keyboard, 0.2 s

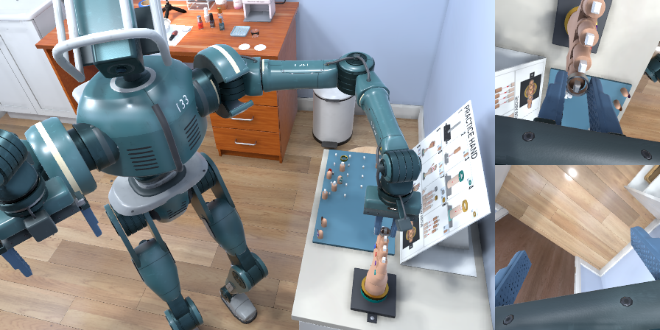R -366 546 389, 0 100 0, 81 0 59, 110. L 237 805 569, -1 100 0, -97 -1 26, 23. Base. Camera 1036, -7 70 71, 99 10 0

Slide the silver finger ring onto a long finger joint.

L> f15 x6
